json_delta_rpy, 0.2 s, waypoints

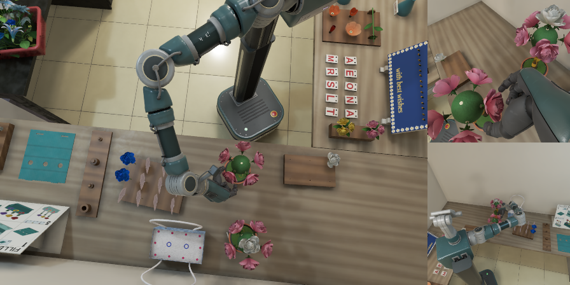R 407 -457 269, -29 60 -75, 95 12 -28, 41, tips 15 8 125, 15 85 125, 6 43 74, -10 40 66, -21 39 60. Base. Camera 467 -546 1238, -20 11 -97, 49 87 0

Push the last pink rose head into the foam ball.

{"arm": {"position": {"x": -3.5, "y": 10.5, "z": -4.4}, "rotation": {"roll": 0.0, "pitch": 0.0, "yaw": -0.1}, "thumb": {"thumb_x": 0.0, "thumb_y": 0.1, "thumb_z": 0.0}, "index": {"index_x": 0.0, "index_y": 0.2, "index_z": 0.0}, "middle": {"middle_x": 0.0, "middle_y": 0.1, "middle_z": -0.4}, "ring": {"ring_x": 0.0, "ring_y": -0.4, "ring_z": -0.6}, "little": {"little_x": 0.2, "little_y": 0.0, "little_z": 0.0}}, "base": {"forward": 0.1, "left": 0.1, "turn_left": 0.0}}
